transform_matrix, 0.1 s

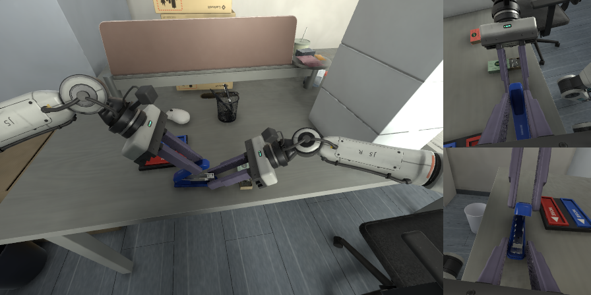R 436 6 17, 0 87 -50, 100 0 0, 33. L 436 47 84, 0 -64 -77, -100 0 0, 26. Base. Head -3 46. Camera 151 -4 434, 70 -4 -72, -5 -100 0
right matrix: 0.004 1.000 0.000 0.436 0.501 -0.002 0.866 0.006 0.866 -0.003 -0.501 0.017; gripper: 0.033
left matrix: -0.001 -1.000 -0.003 0.436 -0.771 0.003 -0.637 0.047 0.637 0.001 -0.771 0.084; gripper: 0.026
base: 0.000 0.000 0.000
head: -0.050 0.798

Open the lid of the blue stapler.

right matrix: -0.003 1.000 -0.001 0.435 0.500 0.002 0.866 0.006 0.866 0.002 -0.500 0.018; gripper: 0.022
left matrix: -0.002 -1.000 -0.001 0.436 -0.716 0.003 -0.699 0.071 0.699 -0.001 -0.716 0.101; gripper: 0.023
